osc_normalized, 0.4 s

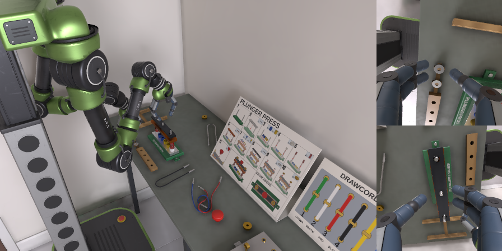R 407 -33 967, -1 1 -100, -100 4 1, 41, tips 0 -29 145, 12 29 146, -12 29 147. L 289 118 835, -3 0 -100, 100 5 -3, 33, tips 0 26 146, 12 -25 146, -12 -25 146. Base. Camera -43 -1072 1679, 39 72 -57, 87 -50 -4

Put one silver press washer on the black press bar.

[0.043, -0.561, -0.115, -0.010, 0.001, -0.256, 0.34, 0.000, -0.007, 0.003, 0.000, 0.000, 0.000, 0.000, 0.000, 0.000, 0.017, -0.038, -0.013, 0.002, 0.006, -0.020, 0.48, 0.000, 0.000, 0.000, 0.000, 0.000, 0.000, 0.000, 0.000, 0.000, 0.000, 0.000, 0.000]
